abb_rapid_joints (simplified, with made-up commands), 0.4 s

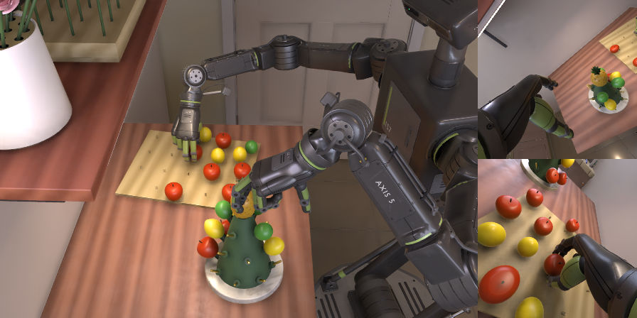R joints 72 45 -71 62 108 -69 -62, 580 -271 39, 1 -1 -100, 34 94 0, 45, tips 15 12 124, 24 72 126, 6 72 125, -10 40 66, -21 39 59. L joints 102 57 -57 100 87 -99 26, 471 279 362, 0 0 -100, -96 26 0, 96, tips 15 11 123, 24 -105 124, 6 -105 125, -10 -40 66, -21 -39 60. Torso joints 406. Base. Camera 623 878 1015, -11 -74 -66, -99 17 -2
T_ROB_R: MoveAbsJ [71.9,45.3,-71.4,62.4,107.7,-68.5,-61.7], v10, fine, tool0;
T_ROB_R: g_MoveTo 45.0;
T_ROB_R: Set_thumb [14.7,12.0,124.4];
T_ROB_R: Set_index [24.0,72.1,125.6];
T_ROB_R: Set_middle [6.1,71.8,125.4];
T_ROB_R: Set_ring [-9.8,39.8,65.9];
T_ROB_R: Set_little [-21.1,38.7,59.5];
T_ROB_L: MoveAbsJ [102.0,57.3,-56.8,99.6,86.6,-98.8,26.2], v10, fine, tool0;
T_ROB_L: g_MoveTo 96.0;
T_ROB_L: Set_thumb [15.0,11.3,123.0];
T_ROB_L: Set_index [23.9,-105.4,124.4];
T_ROB_L: Set_middle [5.9,-105.4,125.3];
T_ROB_L: Set_ring [-10.2,-40.1,66.4];
T_ROB_L: Set_little [-21.4,-38.8,59.6];
Set_torso [405.6];
Set_base [0.0,0.0,0.0];

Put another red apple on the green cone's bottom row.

T_ROB_R: MoveAbsJ [73.6,45.8,-72.0,63.4,108.1,-69.3,-60.5], v40, fine, tool0;
T_ROB_R: g_MoveTo 34.7;
T_ROB_R: Set_thumb [15.2,21.2,123.4];
T_ROB_R: Set_index [23.2,66.7,124.4];
T_ROB_R: Set_middle [6.1,66.8,124.2];
T_ROB_R: Set_ring [-9.8,40.3,64.9];
T_ROB_R: Set_little [-21.0,39.1,58.4];
T_ROB_L: MoveAbsJ [102.0,57.4,-56.8,99.6,86.6,-98.8,26.3], v10, fine, tool0;
T_ROB_L: Set_thumb [15.0,12.0,123.1];
T_ROB_L: Set_index [23.6,-105.5,124.3];
T_ROB_L: Set_middle [5.9,-105.2,125.3];
T_ROB_L: Set_ring [-10.2,-40.2,66.3];
T_ROB_L: Set_little [-21.0,-38.8,59.9];
Set_base [0.0,0.1,0.0];
